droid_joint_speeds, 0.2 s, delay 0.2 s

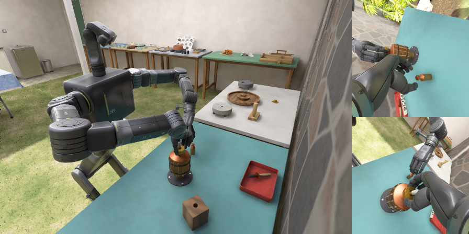R joints 102 34 -105 95 127 -55 -52, 431 -46 168, 0 -1 -100, -17 99 -1, 37, tips 15 22 124, 21 73 125, 4 75 125, -12 68 122, -27 71 109. L joints 77 61 -89 118 93 -40 -60, 417 137 101, 45 -10 -89, 21 98 0, 40, tips 15 -19 124, 21 -74 125, 4 -75 125, -13 -75 122, -28 -77 109. Torso joints 331. Base. Camera 709 -621 688, -39 78 -49, 90 43 -2

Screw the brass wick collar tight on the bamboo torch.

[0.71, -0.27, -0.89, 0.42, -0.80, 0.87, 1.95, 0.77, 0.000, 0.000, 0.000, 0.000, 0.000, 0.000, 0.000, 0.000, 0.000, 0.000, 0.000, 0.000, 0.000, 0.000, 0.000, -0.02, 0.00, -0.01, -0.01, -0.01, 0.01, -0.01, 0.58, 0.000, 0.000, 0.000, 0.000, 0.000, 0.000, 0.000, 0.000, 0.000, 0.000, 0.000, 0.000, 0.000, 0.000, 0.000, 0.007, 0.000, 0.000, 0.00]
